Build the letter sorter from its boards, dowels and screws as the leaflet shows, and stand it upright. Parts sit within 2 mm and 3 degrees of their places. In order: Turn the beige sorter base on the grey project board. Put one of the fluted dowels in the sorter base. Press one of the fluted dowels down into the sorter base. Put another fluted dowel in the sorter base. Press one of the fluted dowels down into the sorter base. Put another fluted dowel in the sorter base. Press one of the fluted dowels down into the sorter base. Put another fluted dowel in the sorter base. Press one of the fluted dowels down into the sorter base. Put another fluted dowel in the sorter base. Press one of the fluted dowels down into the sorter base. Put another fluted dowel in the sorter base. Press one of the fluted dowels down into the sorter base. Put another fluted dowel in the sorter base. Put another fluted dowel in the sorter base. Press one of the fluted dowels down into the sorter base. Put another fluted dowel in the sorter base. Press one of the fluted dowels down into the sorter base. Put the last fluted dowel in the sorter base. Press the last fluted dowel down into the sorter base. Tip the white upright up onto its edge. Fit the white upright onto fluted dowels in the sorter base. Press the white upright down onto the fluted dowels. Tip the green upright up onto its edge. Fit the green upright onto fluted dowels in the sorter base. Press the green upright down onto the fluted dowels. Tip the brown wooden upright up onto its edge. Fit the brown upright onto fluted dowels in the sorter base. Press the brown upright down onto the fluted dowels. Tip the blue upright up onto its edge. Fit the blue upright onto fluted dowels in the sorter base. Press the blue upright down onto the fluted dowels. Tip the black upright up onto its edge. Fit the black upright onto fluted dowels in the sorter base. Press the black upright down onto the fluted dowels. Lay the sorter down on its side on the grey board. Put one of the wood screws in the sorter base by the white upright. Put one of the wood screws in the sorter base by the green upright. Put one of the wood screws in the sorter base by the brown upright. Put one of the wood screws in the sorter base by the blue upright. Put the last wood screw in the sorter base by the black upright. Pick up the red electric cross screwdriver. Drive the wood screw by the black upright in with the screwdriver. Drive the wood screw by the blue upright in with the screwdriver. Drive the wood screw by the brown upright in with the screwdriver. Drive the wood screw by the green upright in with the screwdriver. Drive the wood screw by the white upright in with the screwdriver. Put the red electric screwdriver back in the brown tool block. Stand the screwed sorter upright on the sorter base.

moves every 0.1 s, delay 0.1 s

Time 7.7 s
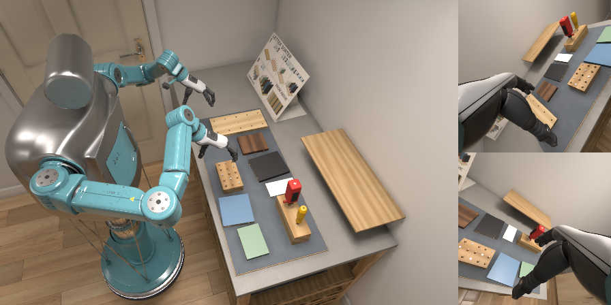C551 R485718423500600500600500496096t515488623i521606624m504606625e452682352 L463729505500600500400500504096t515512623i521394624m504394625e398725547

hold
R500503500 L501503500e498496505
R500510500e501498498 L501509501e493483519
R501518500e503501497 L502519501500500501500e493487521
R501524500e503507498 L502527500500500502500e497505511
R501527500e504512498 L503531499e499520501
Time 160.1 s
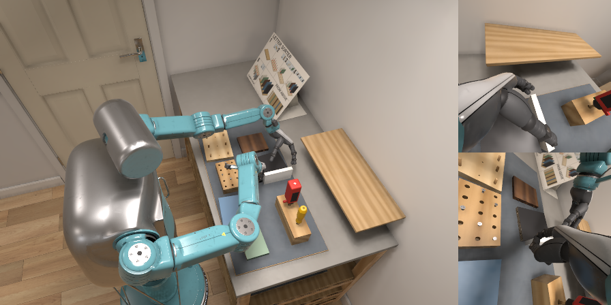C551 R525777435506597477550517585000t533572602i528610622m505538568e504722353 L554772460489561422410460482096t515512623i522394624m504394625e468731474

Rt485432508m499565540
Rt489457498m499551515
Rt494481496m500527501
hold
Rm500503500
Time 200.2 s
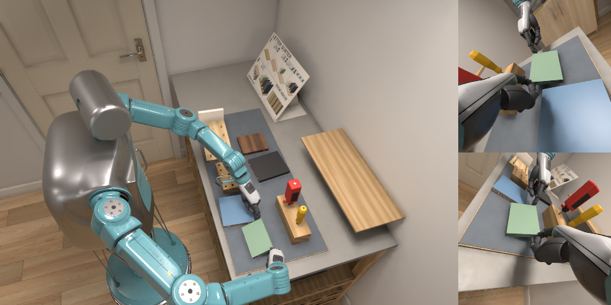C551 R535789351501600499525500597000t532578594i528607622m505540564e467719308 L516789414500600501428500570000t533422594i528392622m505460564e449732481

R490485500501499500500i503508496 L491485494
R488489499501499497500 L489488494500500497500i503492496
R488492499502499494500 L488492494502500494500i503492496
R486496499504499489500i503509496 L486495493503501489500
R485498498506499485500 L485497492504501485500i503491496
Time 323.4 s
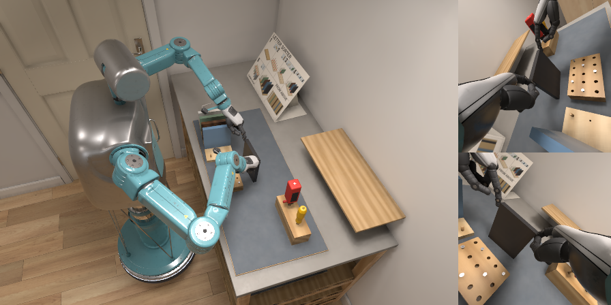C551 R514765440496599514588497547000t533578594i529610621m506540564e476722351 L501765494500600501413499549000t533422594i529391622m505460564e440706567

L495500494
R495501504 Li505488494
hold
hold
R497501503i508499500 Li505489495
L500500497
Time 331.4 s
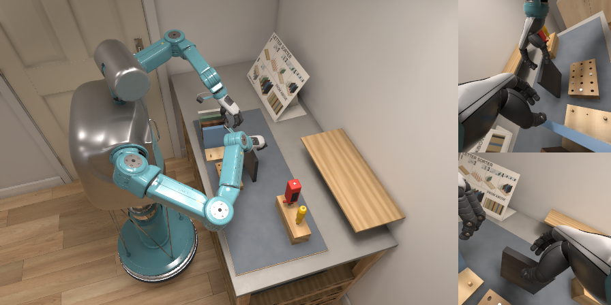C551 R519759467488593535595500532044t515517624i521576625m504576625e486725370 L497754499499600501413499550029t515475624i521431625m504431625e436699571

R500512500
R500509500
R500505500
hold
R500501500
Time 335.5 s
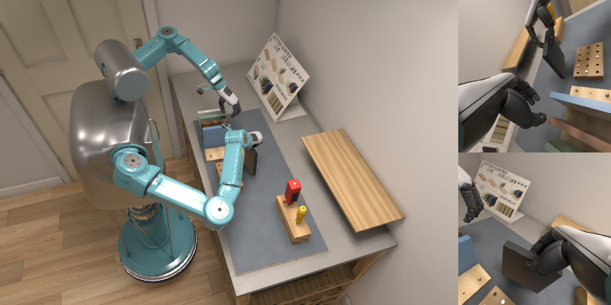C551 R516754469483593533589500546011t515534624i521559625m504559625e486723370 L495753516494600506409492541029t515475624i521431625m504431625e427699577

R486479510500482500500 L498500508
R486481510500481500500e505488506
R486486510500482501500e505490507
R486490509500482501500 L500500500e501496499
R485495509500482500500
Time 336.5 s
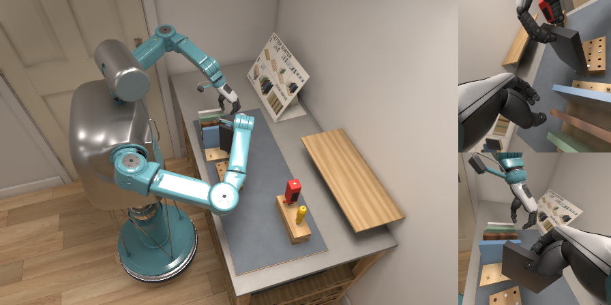C551 R500744479466593516541500591011t515534624i521559625m504559625e490718380 L494753519493599508409490539029t515475624i521431625m504431625e425698578

R485501510500482500500
R485502510500482500500
R485504510500482500500
R485506509500482500500
R485507510500482500500
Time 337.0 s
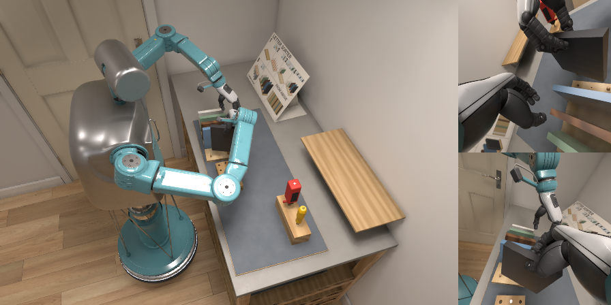C551 R492746483463593504509500600011t515534624i521559625m504559625e492720389 L494753519493599508409490539029t515475624i521431625m504431625e425698578

R486507510500483500500
R487508508500485500500
R490509506500488500500
R494511504500493500500
R497511502500497500500
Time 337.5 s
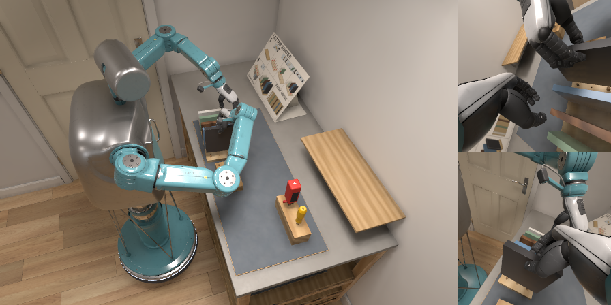C551 R485750487463593494482500598011t515534624i521559625m504560625e491722399 L494753519493599508409490539029t515475624i521431625m504431625e425698578

R499509501500499500500t501520493i499487495m501492497e500501500
R500506500
hold
hold
hold
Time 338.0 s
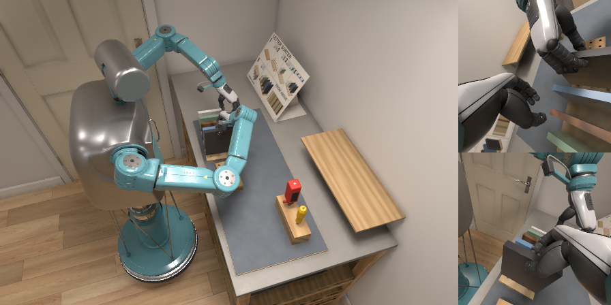C551 R485754487463593493481500598011t515534624i520559625m504559625e491724400 L494753519493599507409490539029t515475624i521431625m504431625e425698578

R500500500
R500501501
R499503501500500499500
R499504501
R500505500
R500505500
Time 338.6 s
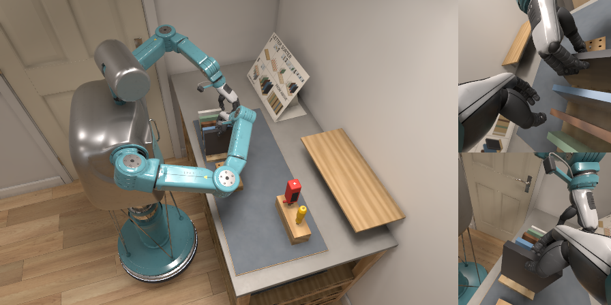C551 R485755488464593493481500598011t515534624i520559625m504559625e491724400 L494753519493599507409490539029t515475624i521431625m504431625e425698578

R500506500
R500506500
R500506500
R500507499
R500506499
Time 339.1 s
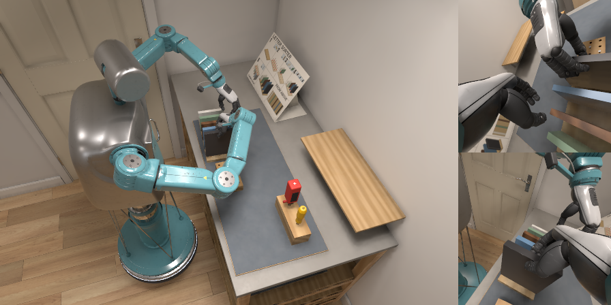C551 R485757488464593494481499598011t515534624i520559625m504559625e490725400 L494753519493599508409490539029t515475624i521431625m504431625e425698578

hold
hold
R500503500t500510497i500493498m500496499
R500501500500500500500t499500500i500499500m500499500
R500500500t500499500i500501500m500501500
R500499500t500499500i500502500m500502500
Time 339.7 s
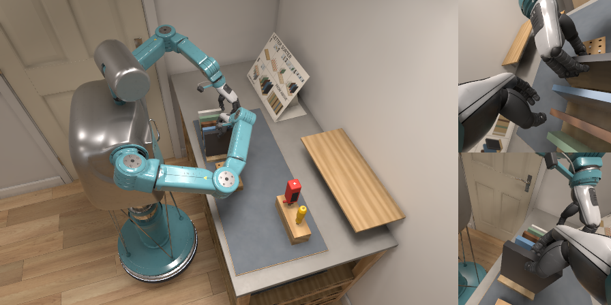C551 R485757488464593494481499598013t515532624i521559625m504560625e490725400 L494753519493599507409490539029t515475624i521431625m504431625e425698578

R500493500t500499500i500502500m500503500 L500499496500502499500
R500486500t500498500i500503500m500503500 L499497491500506499500
R500483500t500493500i500507500m500507500 L498495483499510499500
R499484499500500499500i500507500 L497494477497514499500
R496489497501500496500t500496500m500505500 L497493473497517499500
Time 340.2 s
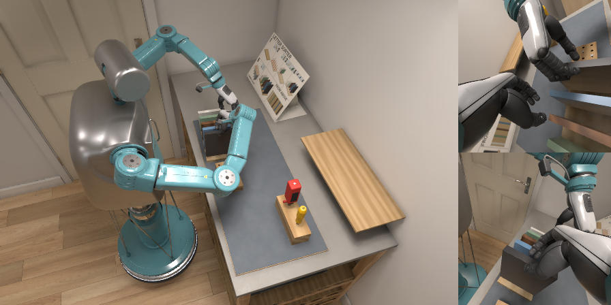C551 R485752488464593494481499598024t515527624i521566625m504566625e491723400 L493752514495600507413492549029t515475624i521431625m504431625e426698578

R491495494501500492500 L497492472497518498500
R486499489502500488500 L496492471497518498500
R482499486503500484500 L496492471496518499500
R481500486504500482500 L497495474497516499500
R482500487503500483500e501491481 L498498478498513499500
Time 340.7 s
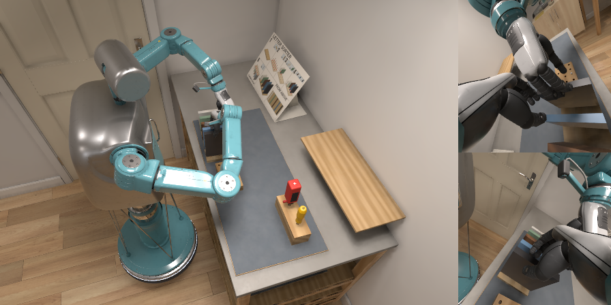C551 R479750483485599497481500598030t515524624i521569625m504569625e492721393 L492748499499600502433498575029t515475624i521431625m504431625e432698574

R487501491502500488500 L499503486498509499500
R492502495501499494500 L499507492499505500500e504502497
R497502498 L499508497499502500500e501501499
R500502499500500500500 L500507499
R500505499 L500508500
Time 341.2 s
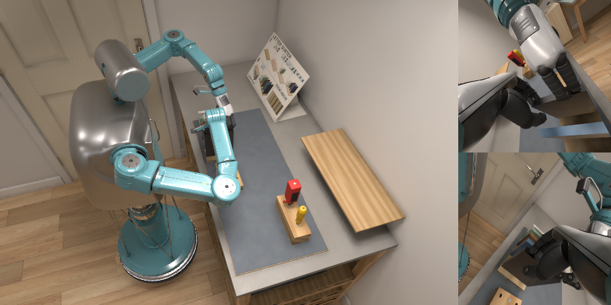C551 R475751480500600500480500598030t515524624i521569625m504569625e492718388 L491750494500600500443500582029t515475624i521431625m504431625e435699572

R500508500500500500500 L500509501
R500511499 L500511501
R500514499i501501501 L500514501
R500516499i501502501 L500516502
R501518498 L499518503
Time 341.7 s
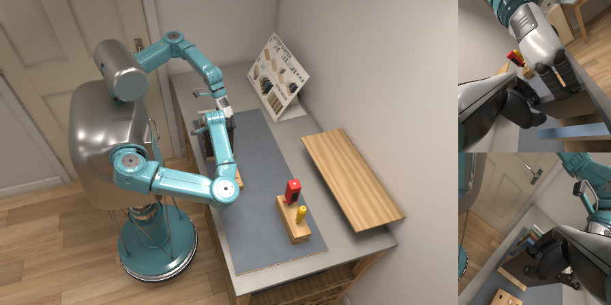C551 R475753480500600502481498598029t515524624i521567625m504568625e491720387 L491753493502600498443502582028t515475624i521433624m504432625e435701572

R501520498i501503501 L499520503i500497501m500498501
R501522498i501504502m500502501 L499521503i500496501
L499520503i500495502m500497501
R501519497i501506502 Lm499496502
Rm500504502 L499518504i500494503m499495502
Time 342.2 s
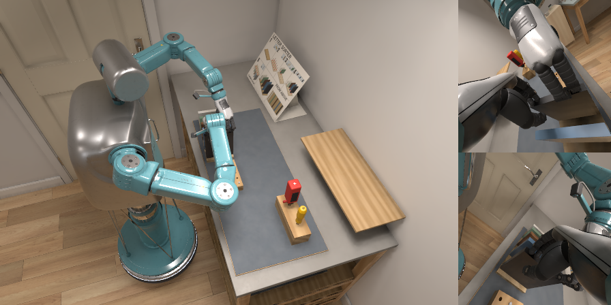C551 R474754481500600504481496598027t515524624i521566624m504567624e491722386 L491755493503600497443504582027t515475624i521434624m504433624e435703572

Ri501508503 Li501493503
Li501492503m500494502
R501519497i501509503m499505502 L499519504i501491503m500495502
R501521497 L499521504
R501523497i501510503 L499523504i501490502m500496502
R501524497i501511503m500505502 L498524504i500489502
R501524497i501512502 L498524504
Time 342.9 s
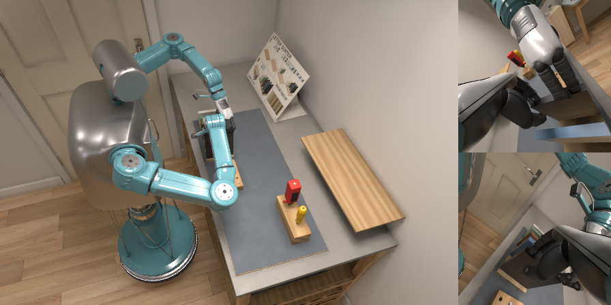C551 R474755480500600505481495598028t515524624i521566625m504569625e490722385 L491755493504600497443505582028t515475624i521434625m504430625e434704572

Li500488503
Ri501513502
Li501487503
Ri501514503
Li501486502m501497502
Ri501515503
Li501485502
Ri501516503 Li500485502m500498501
Rm500503502
Ri501517503 Li500484502
Lm500499502
R501520498 L499519503i500483502
R501513499i501518502m501502502 L500513502
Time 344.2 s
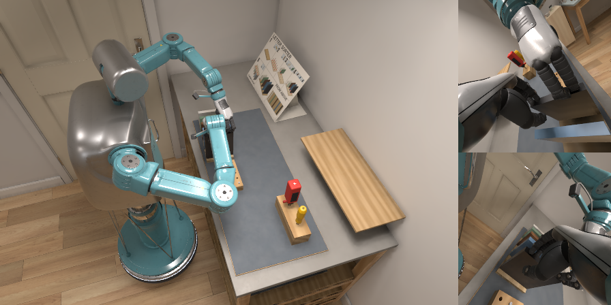C551 R475755480500600505481495598030t515524624i521567625m504570625e490723385 L491755493504600496443505582029t515475624i521433625m504429625e434704573

R501506499 L500505501
R500499500m501499501 L500498501i500498500m501499502
R499490501i500505500 L499488502i500511499
R499478501i499489499m500498500 L499478501i500512499e502484497
R500478500i499486499m499498499 L500478499i500509499m500501499
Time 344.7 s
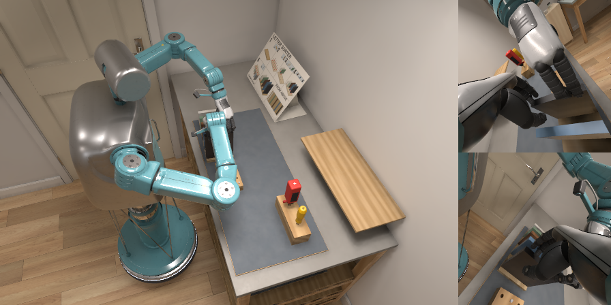C551 R475753480500600501480499598038t515524624i522584627m505572627e491721387 L491753494501600499443501582035t515475624i521422627m505429627e435702572

R500489500 L500489500m499502498
Ri500495499m500499499
hold
hold
hold
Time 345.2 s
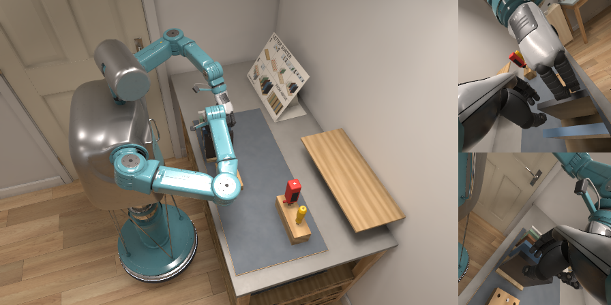C551 R475747480500600500480500598030t515524624i521569625m504569626e492717388 L491747494500600500443500582030t515475624i521431626m504431625e435698572

hold
L501502500
R501502500
L500502500
hold
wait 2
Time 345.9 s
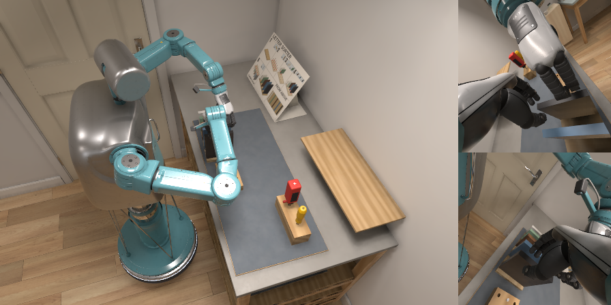C551 R475747480500600500480500598030t515524624i521569625m504569626e492717388 L491747494500600500443500582030t515475624i521431626m504431625e435698572

B496502500
B487509500
B474518501
B463525501
B458528501
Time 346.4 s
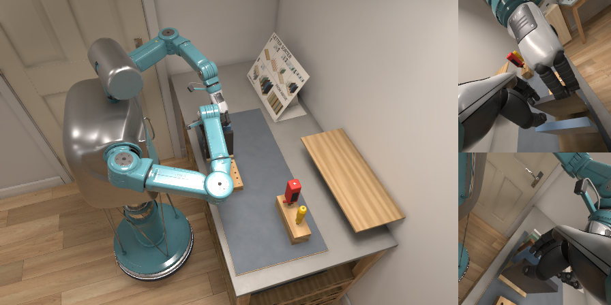C551 R466748483500600500480500598030t515524624i521569625m504569626e486717390 L483748497500600500442500582030t515475624i521431626m504431625e428698574

B461526501
B469521501
B481513500
hold
hold
